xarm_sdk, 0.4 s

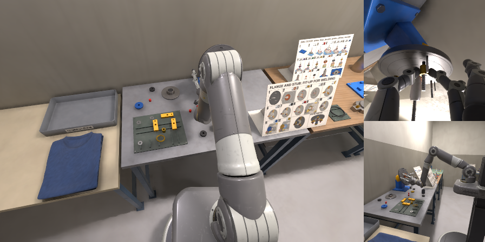R 810 -8 1032, 98 -19 1, 14 75 65, 17, tips 0 -22 176, 30 100 174, 0 18 178, -30 100 174. Base. Head 0 54. Camera 13 157 1694, 59 0 -81, 0 -100 0
arm.set_servo_cartesian([810.2, -7.8, 1032.3, 89.4, 49.3, 78.8])
arm.set_gripper_position(93)
arm.move_thumb(0.0, -22.0, 175.8)
arm.move_index(30.3, 100.4, 173.6)
arm.move_middle(0.0, 18.0, 178.0)
arm.move_ring(-30.3, 99.9, 173.9)
base.move(0.0, 0.0, 0.0)
head.move(-0.1, 53.9)

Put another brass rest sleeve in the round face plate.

arm.set_servo_cartesian([824.8, -4.9, 1025.4, 89.6, 49.3, 79.1])
arm.set_gripper_position(7)
arm.move_thumb(0.0, -13.5, 172.8)
arm.move_index(30.3, 95.2, 176.0)
arm.move_middle(0.0, 5.9, 173.9)
arm.move_ring(-30.3, 94.8, 176.2)
